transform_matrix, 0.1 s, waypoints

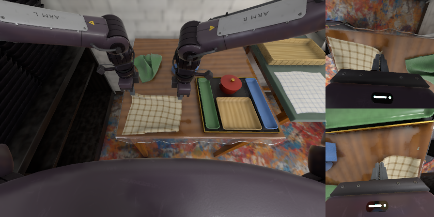R 466 -80 762, 0 0 -100, -100 1 0, 2. L 489 142 763, -1 0 -100, 100 -1 -1, 2. Base. Head 0 60. Camera 122 0 1248, 50 0 -87, 0 -100 0
right matrix: -0.010 -1.000 -0.001 0.466 -1.000 0.010 0.003 -0.080 -0.003 0.001 -1.000 0.762; gripper: 0.002
left matrix: 0.006 1.000 -0.007 0.489 1.000 -0.006 0.003 0.142 0.003 -0.007 -1.000 0.763; gripper: 0.002
base: 0.000 0.000 0.000
head: 0.000 1.046

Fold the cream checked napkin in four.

right matrix: -0.012 -1.000 -0.001 0.495 -1.000 0.012 0.000 -0.080 0.000 0.001 -1.000 0.736; gripper: 0.003
left matrix: 0.005 1.000 -0.019 0.522 1.000 -0.005 0.005 0.142 0.004 -0.019 -1.000 0.733; gripper: 0.003
head: 0.010 1.044
